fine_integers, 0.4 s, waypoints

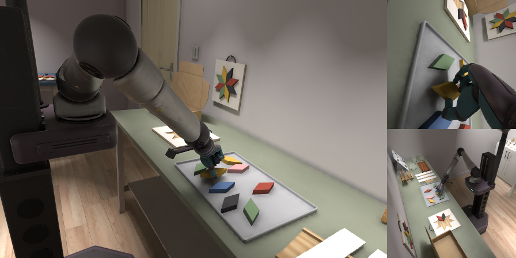R 448 -201 32, 40 -25 -88, 55 83 1, 23, tips 17 21 107, 17 72 107, 6 44 69, -10 40 61, -21 40 55. Base. Camera -48 -748 465, 54 76 -35, 83 -55 8
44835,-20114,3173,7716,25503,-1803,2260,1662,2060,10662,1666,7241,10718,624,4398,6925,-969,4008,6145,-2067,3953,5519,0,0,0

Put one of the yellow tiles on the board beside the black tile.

46494,-11066,8080,5872,25941,-1335,783,1719,3239,10338,1798,6134,10321,625,4398,6533,-968,4055,5818,-2091,3997,5260,-3,3,0
